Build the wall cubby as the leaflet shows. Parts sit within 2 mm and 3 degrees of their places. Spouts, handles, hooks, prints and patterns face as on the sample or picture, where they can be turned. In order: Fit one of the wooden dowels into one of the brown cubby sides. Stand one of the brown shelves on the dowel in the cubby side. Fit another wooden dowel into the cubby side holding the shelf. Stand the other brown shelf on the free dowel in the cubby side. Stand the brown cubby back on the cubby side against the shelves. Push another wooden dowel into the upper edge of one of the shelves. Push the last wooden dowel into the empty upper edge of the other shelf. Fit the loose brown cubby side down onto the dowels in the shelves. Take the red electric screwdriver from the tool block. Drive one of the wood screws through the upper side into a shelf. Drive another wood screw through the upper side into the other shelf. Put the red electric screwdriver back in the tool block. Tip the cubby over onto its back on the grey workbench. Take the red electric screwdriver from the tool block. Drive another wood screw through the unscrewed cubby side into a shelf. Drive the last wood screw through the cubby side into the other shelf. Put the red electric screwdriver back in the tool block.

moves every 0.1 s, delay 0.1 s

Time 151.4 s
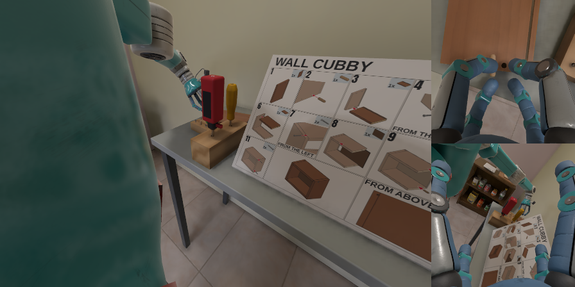C532 R568470243419507559558524578126t500427623i572500623m500572623r428500623e594514161 L490559419556580479529457415021t500517623i517500623m500483623r483500623e463496361 E560533

hold
hold
L499498500500499500500 B500500500
hold
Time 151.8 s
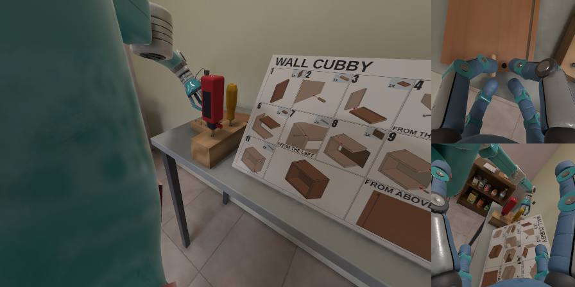C532 R568470243419507558558524578126t500427623i572500623m500572623r428500623e594514162 L490559419556580479530457415021t500517623i517500623m500483623r483500623e464496361 E560533

L500499500500499500500
L500499501500498500500
L500498501500498499500
L500498501499498499500
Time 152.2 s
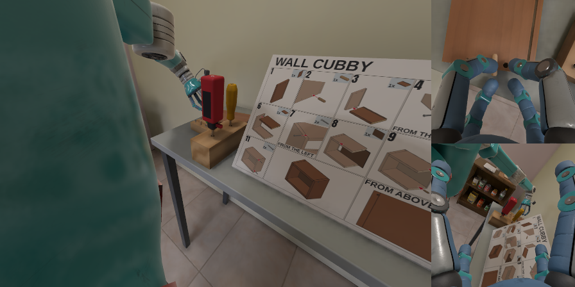C532 R568470243419507558558524578126t500427623i572500623m500572623r428500623e594514162 L490559420557580480532457416021t500517623i517500623m500483623r483500623e464496361 E560533

L499499501499498500500
L499499501500498500500
L499499501500498500500
L500498501500498500500
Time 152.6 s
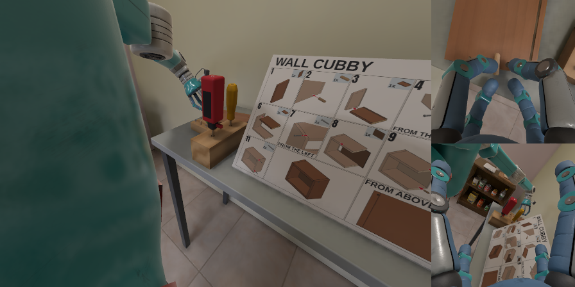C532 R568470243419507558558524578126t500427623i572500623m500572623r428500623e594514162 L490559420557580481534456417021t500517623i517500623m500483623r483500623e463496361 E560533

L499498501500498499500
hold
L499498501500498500500
hold
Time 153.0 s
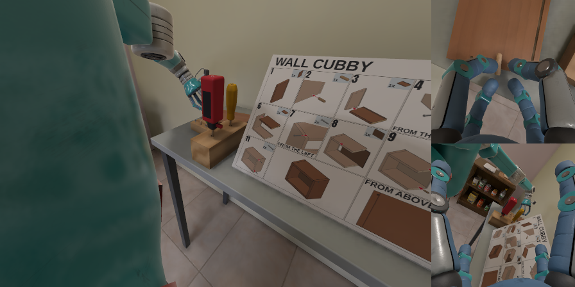C532 R568470243419507558558524578126t500427623i572500623m500572623r428500623e594514162 L490559421558580483536456418021t500517623i517500623m500483623r483500623e464496361 E560533

L500498500500499500500
hold
hold
L499499500
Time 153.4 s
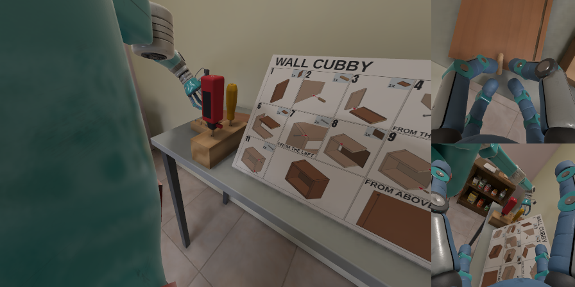C532 R568470243419507558558524578126t500427623i572500623m500572623r428500623e594514162 L490559421558580483537456418021t500517623i517500623m500483623r483500623e464496361 E560533

hold
hold
Le500500501
Le500502501
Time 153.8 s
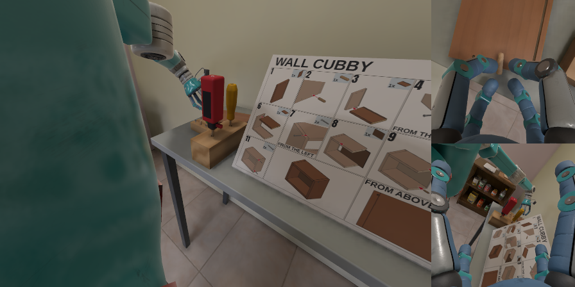C532 R568469243419507558558524578126t500427623i572500623m500572623r428500623e594514162 L490559421558580483537456418021t500517623i517500623m500483623r483500623e463496361 E560533

Re502502501 L500499500e499501501
Le500500502
hold
hold
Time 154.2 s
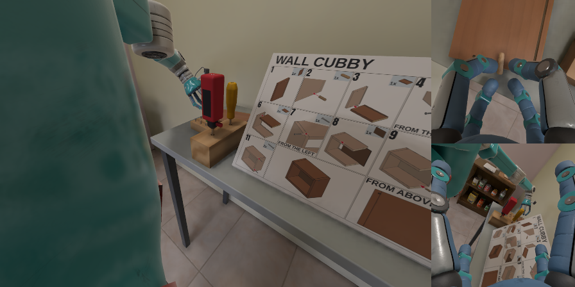C532 R568469243419507558558524578126t500427623i572500623m500572623r428500623e594514162 L490558421558580483537456418021t500517623i517500623m500483623r483500623e463495361 E560533

hold
hold
L499499500
L497500502500499500500
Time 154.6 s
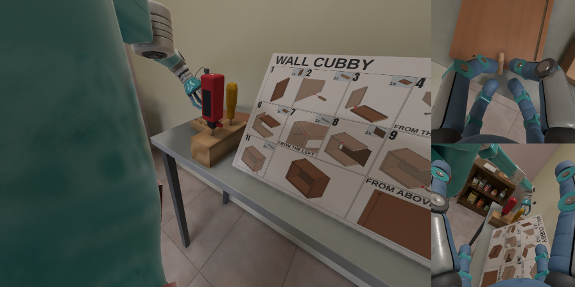C532 R568469243419507558558524578126t500427623i572500623m500572623r428500623e594514162 L490559421558580483537456418021t500517623i517500623m500483623r483500623e463495361 E560533

L496501504500497501500
L495502504500496501500
L495501505500495501500e481502500
L496499506500494501500e472502499
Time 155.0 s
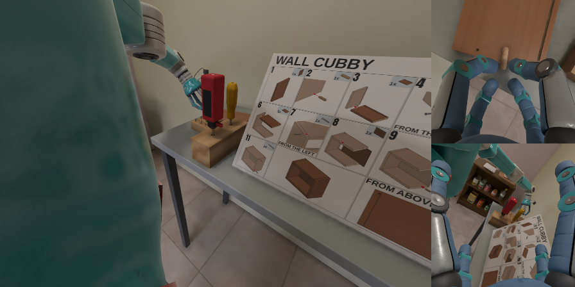C532 R568468243419507558558524578126t500427623i572500623m500572623r428500623e594513162 L488559424558581487543456421021t500517623i517500623m500483623r483500623e456496361 E560533

L495498505501493501500e468500499
L497494504502493501500e468498497
L499492501501493500500
L501490498501494500500
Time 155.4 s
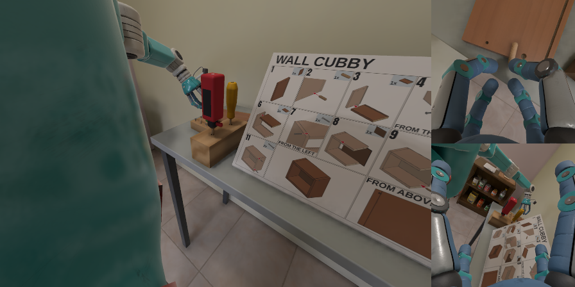C532 R568468243419507558558524578126t500427623i572500623m500572623r428500623e594513162 L487558425558581493551458425021t500517623i517500623m500483623r483500623e443495360 E560533

L502489496501495500500
L503488494501496499500
L505489493501497499500
L504491493501497499500
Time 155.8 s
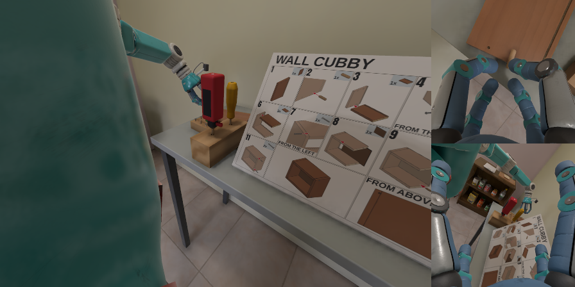C532 R568468243419507558558524578126t500427623i572500623m500572623r428500623e594513162 L489554423558581498555459428021t500517623i517500623m500483623r483500623e432491359 E560533

L503493495e490498498
L501495497e495501498
hold
L500499499
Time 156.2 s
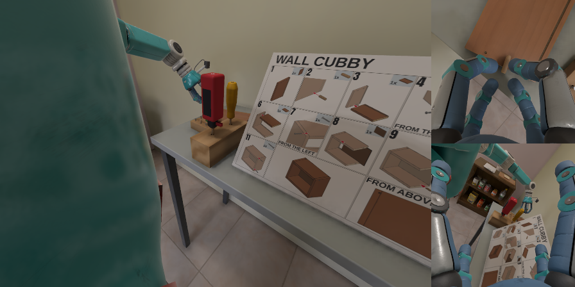C532 R568468243419507558558524578126t500427623i572500623m500572623r428500623e594513162 L490552421559581499556459428021t500517623i517500623m500483623r483500623e429490358 E560533

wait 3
L500498500
R499498499e502502501 Le499502500
Re504503502 Le497503500
Re505504503 L499498500e496504500
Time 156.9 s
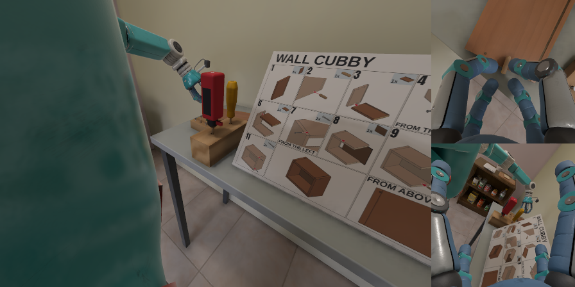C532 R568466243419507558558524578126t500427623i572500623m500572623r428500623e595512162 L490550421559581499556459428021t500517623i517500623m500483623r483500623e429489358 E560533

R500497500e506505504 L499497500e496504500
Re507506505 Le496506500
Re507506505 Le496507500
Re507506505 Le496506500
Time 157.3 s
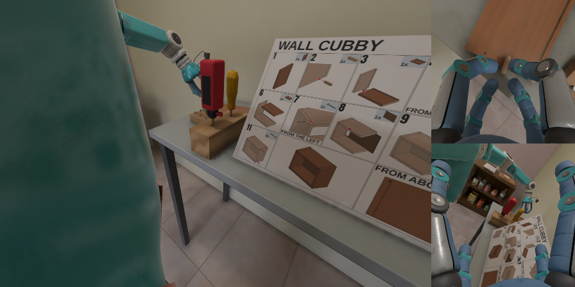C532 R568459243419507558558524578126t500427623i572500623m500572623r428500623e598507164 L490543421559581499556459428021t500517623i517500623m500483623r483500623e427484358 E560533

Re507507506 Le497506500
Re507507506 Le497507500
Re507506506 Le497507500
Re507506506 Le498508500
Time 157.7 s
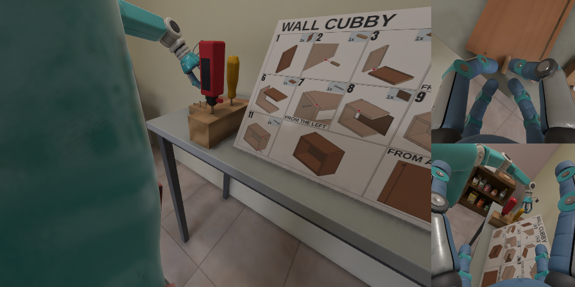C532 R568451243419507558558524578126t500427623i572500623m500572623r428500623e601502167 L490534421559581499556459428021t500517623i517500623m500483623r483500623e425479358 E560533

Re507506506 Le498508500
Re507506506 Le498507500
Re506506505 Le499506500
Re504505504 Le500506500
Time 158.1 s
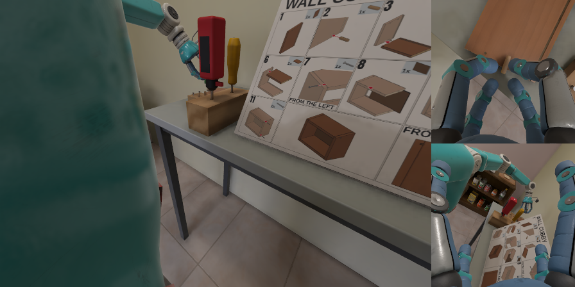C532 R568440243419507558558524578126t500427623i572500623m500572623r428500623e604494169 L490524421558581499556459428021t500517623i517500623m500483623r483500623e425472358 E560533

R499499500e503504503 Le500505500
R499500500e502503502
Re501503501 L499500500
hold
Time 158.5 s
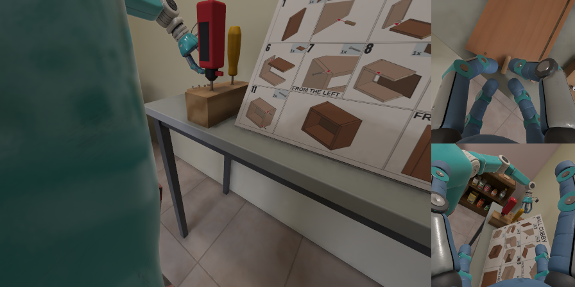C532 R568438243419507559558524577126t500427623i572500623m500572623r428500623e605492170 L490521421559581499556459428021t500517623i517500623m500483623r483500623e425470358 E560533

hold
hold
L500500499
L501499498 B502500502
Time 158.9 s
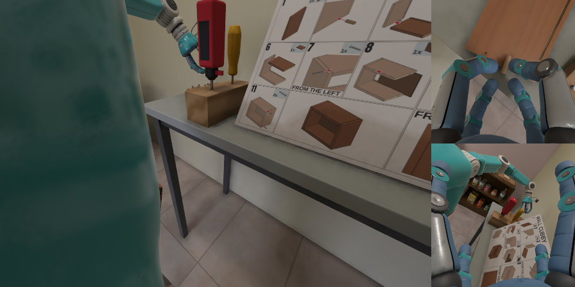C532 R568438243419507559558524578126t500427623i572500623m500572623r428500623e605492170 L490521421559581499556459428021t500517623i517500623m500483623r483500623e425470358 E560533

R499499501 L500499497 B504500504
R500500503500499500500 L499499497 B505500508
R498499504 L497499496500501500500 B506500512
R496498503500498500500 L496498495 B508501514
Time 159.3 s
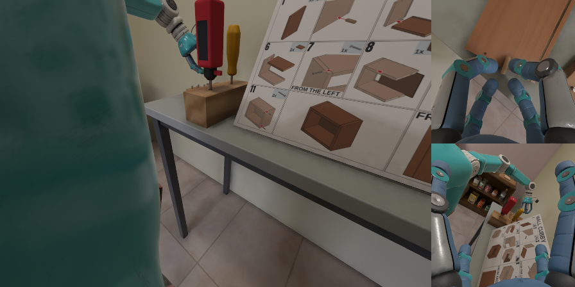C532 R568438244419507558558524578126t500427623i572500623m500572623r428500623e604492171 L489521420558581499556459428021t500517623i517500623m500483623r483500623e423469357 E560533

R498499503 L500499494500502499500 B510501515
R500499503 L504500494500502500500 B512502515
R499499502 L508499493500503500500 B513502515
R497499501 L509498492500503500500 B514503515
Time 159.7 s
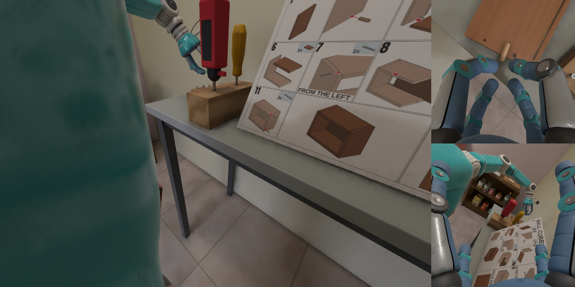C532 R567438245418507557556524579126t500427623i572500623m500572623r428500623e604492173 L491521417559581497554459426021t500517623i517500623m500483623r483500623e423468357 E560533

L511499492500504500500 B515504515
R498499501 L512499492500504500500 B515505514
L515500491499504500500 B515505511
L515499490500505500500 B516506512
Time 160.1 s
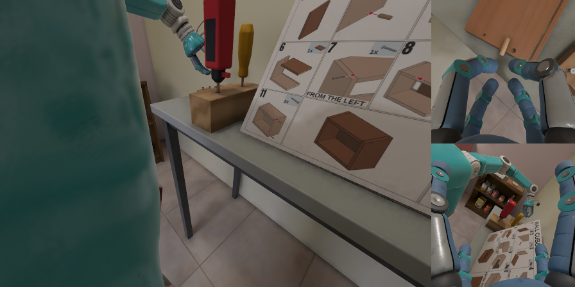C532 R567438246418507557556524579126t500427623i572500623m500572623r428500623e604492173 L497522414558581493549458424021t500517623i517500623m500483623r483500623e424470358 E560533

L513498490500505500500 B516507512
R499499501 L513499490500504500500 B516508509
R499499499500501500500 L516499490500504500500 B515508507
L516498490500505500500 B514509505
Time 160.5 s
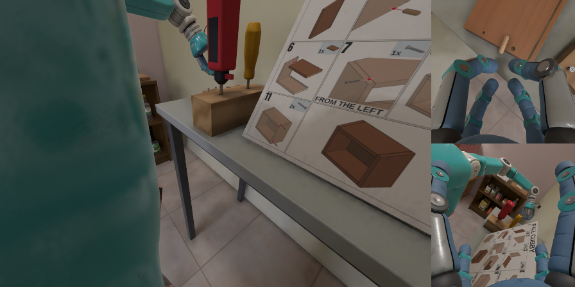C532 R567438246418507557557525578126t500427623i572500623m500572623r428500623e603492172 L504522409557581489543459420021t500517623i517500623m500483623r483500623e426472359 E560533

L515498490500505499500 B513510504
L511498490500504499500 B512510504
R498499500500501500500 L510499491500504500500 B511511502
L510498492500503500500 B510512503
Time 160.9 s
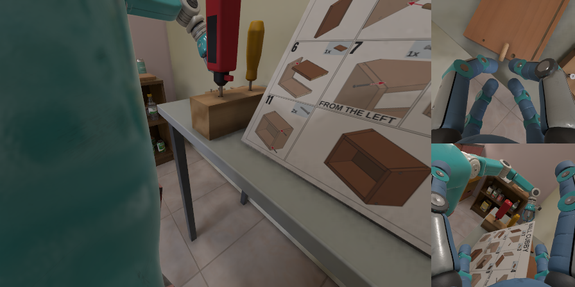C532 R566438246419507558558525578126t500427623i572500623m500572623r428500623e603492172 L510521405557581485538459417021t500517623i517500623m500483623r483500623e429474360 E560533

L507499493500502500500 B509512502
L507499494500503500500 B507513500
L506498495 B506513500
R498498498 L504498496500501500500 B504513500
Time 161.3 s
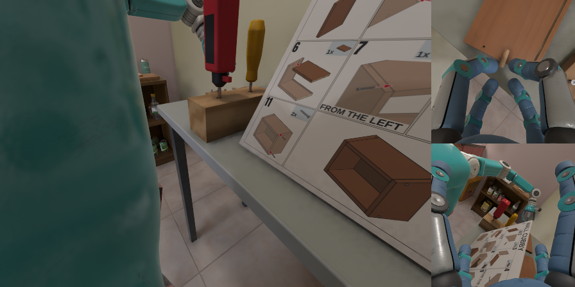C532 R566438246419507558558525578126t500427623i572500623m500572623r428500623e604492172 L512521403556581484535459416021t500517623i517500623m500483623r483500623e431475361 E560533

L502499497500501500500 B502513499
L501499498
R499499500500501500500
hold
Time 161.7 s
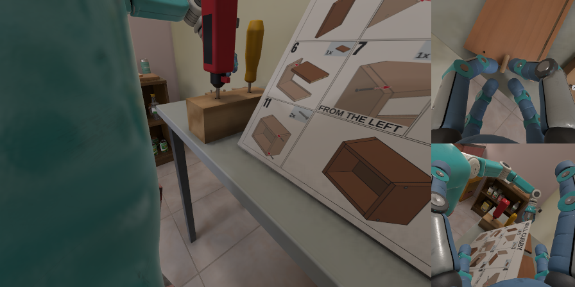C532 R566438246419507559558525577126t500427623i572500623m500572623r428500623e604492172 L514522402556581483535459416021t500517623i517500623m500483623r483500623e431475361 E560533

L497498500
L497498500
R500499501 L498499500
hold
